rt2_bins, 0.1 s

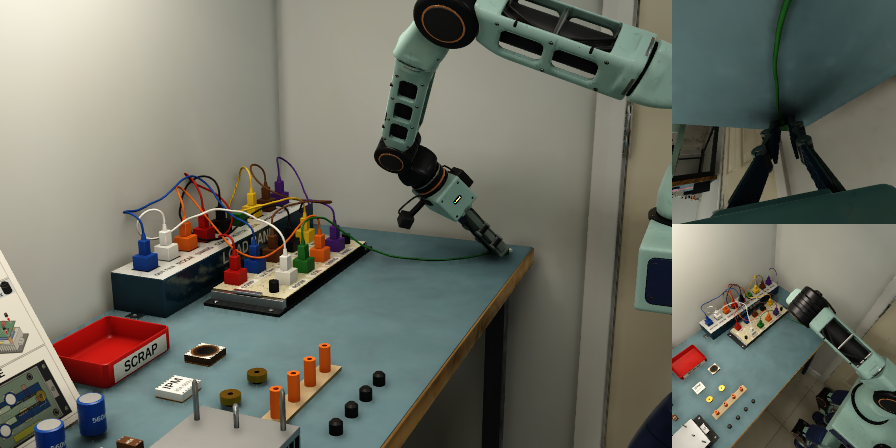R 390 -311 24, -48 -52 -70, 73 -68 1, 16. Base. Camera 20 1166 479, 41 -87 -27, -91 -42 -1

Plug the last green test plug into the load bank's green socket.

0 131 130 140 129 121 127 255 128 128 128
